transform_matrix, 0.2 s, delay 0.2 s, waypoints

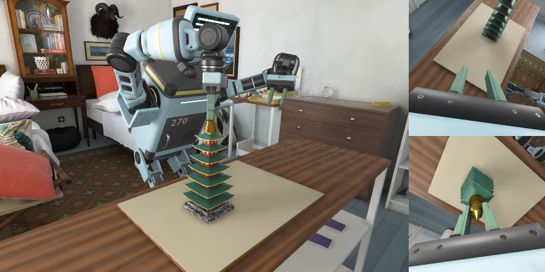R 579 -277 322, -1 -1 -100, -73 68 0, 24. L 532 122 314, 23 -63 -74, -94 -35 0, 37. Base. Camera 1113 -774 477, -72 64 -29, 66 75 2
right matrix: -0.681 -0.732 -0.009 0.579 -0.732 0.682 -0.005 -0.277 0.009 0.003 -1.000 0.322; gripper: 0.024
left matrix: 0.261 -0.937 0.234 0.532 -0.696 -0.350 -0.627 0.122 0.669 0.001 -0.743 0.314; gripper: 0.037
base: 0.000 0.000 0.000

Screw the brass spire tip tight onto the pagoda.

right matrix: -0.685 -0.728 -0.009 0.579 -0.728 0.685 -0.006 -0.276 0.011 0.003 -1.000 0.322; gripper: 0.034
left matrix: 0.258 -0.939 0.229 0.532 -0.699 -0.345 -0.627 0.122 0.667 0.002 -0.745 0.314
